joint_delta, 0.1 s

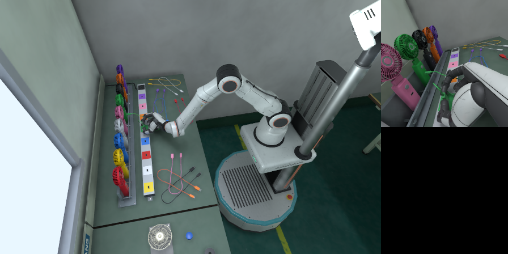R joints 14 44 105 71 -48 49, 753 -293 39, 79 -15 -60, -18 -98 0, 0, tips 22 51 154, 34 79 156, 9 64 89, -14 61 79, -31 59 72. Torso joints 479. Base. Camera 676 661 1137, -15 -62 -77, -97 24 -1

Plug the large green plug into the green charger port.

R500506498498497506500t504520491i495483489m500500500r500500500l501500500 B500500500
